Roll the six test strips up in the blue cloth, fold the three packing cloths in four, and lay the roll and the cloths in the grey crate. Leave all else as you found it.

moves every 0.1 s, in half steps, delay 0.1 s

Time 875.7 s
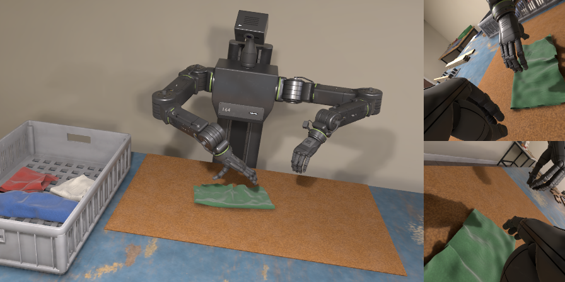C524 R538683580500600500599500511080t512469590i518609590m503610591r489609589l473601574e467637631 L591667588492599493570511571005t513470605i517453606m503452605r490452603l477450592e664621659

Rt500508506i500491507m500491507r500489508l503494507
R498502503t500511509i500488509m500488509r500488509l502493507
R498504503t500510507i500487509m500488509r500488508l501491508
R498508503i500488507m500488507r500488507l500490507
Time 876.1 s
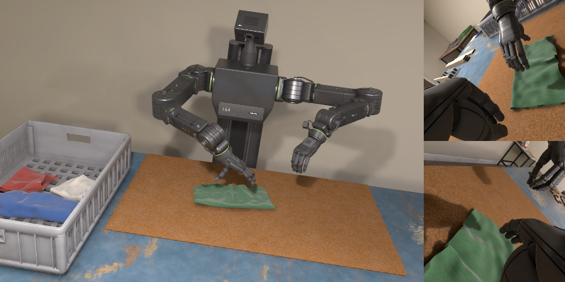C524 R538683580500600500599500511080t513478597i518600598m503601599r489599597l477595580e467637631 L591667588492599493570511571005t513470605i517453606m503452605r490452603l477450592e664621659

R499510502t500505502i500487506m500487505r500488504l500490506
R499512502t500505503i500487504m500487503r500488502l500490505
R499512502t500506503i500490502m500489501r500489500l500495503
R498512503t500507503i500491500m500489500r500487500
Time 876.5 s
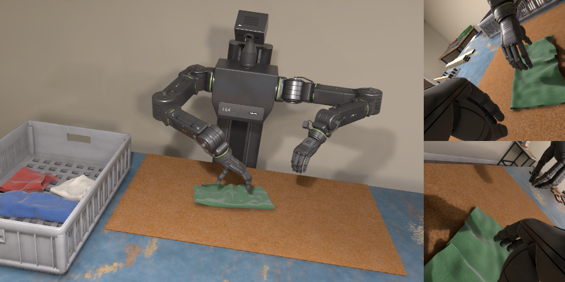C524 R538685580500600500599500511080t513485601i518584605m503585605r490584602l477583588e467638631 L591667588492599493570511571005t513470605i517453606m503452605r490452603l477450592e664621659

R498512503t500508503i500490500m500489500r500494500l500499501
R499512502t500511502i500495500m500495500r500494500l500496502
R499512502i500495500m500495500l500492503
R499512502t500510500l500496502
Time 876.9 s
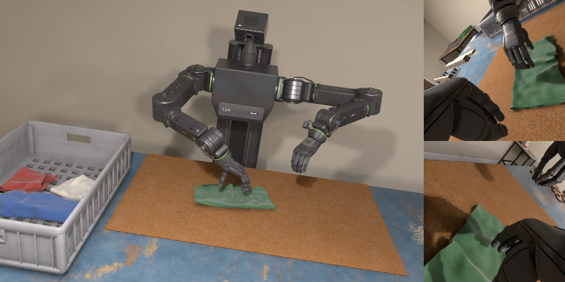C524 R538687580500600500599500511065t513496605i518574605m503574605r490574602l476580590e467640631 L591667588492599493570511571005t513470605i517453606m503452605r490452603l477450592e664621659

R498510503i500499500m500499500l501496501
R498510503t500510501i500494500m500496500
R498508503t500501500i500499500m500499500
R499506502t500504500i500498500m500499500
